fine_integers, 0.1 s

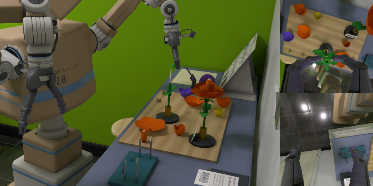R 331 -364 235, 0 0 -100, 0 100 0, 126, tips 0 -74 146, 0 74 147. L 431 270 239, 18 10 -98, 49 -87 0, 26, tips 0 22 130, 0 -20 131. Base. Camera 963 -981 651, -45 81 -36, 87 50 4
33130,-36390,23544,2,-31396,7,12610,0,-7442,14610,0,7369,14672,43089,27045,23858,-29771,-7785,-3067,2567,0,2243,13003,0,-1984,13064,0,0,0

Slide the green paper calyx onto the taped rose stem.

33141,-36389,23539,0,-31407,21,12610,0,-7436,14613,0,7360,14675,41683,26844,23653,-29770,-7800,-3009,1121,0,2069,12943,0,-1724,12986,20,-1,1
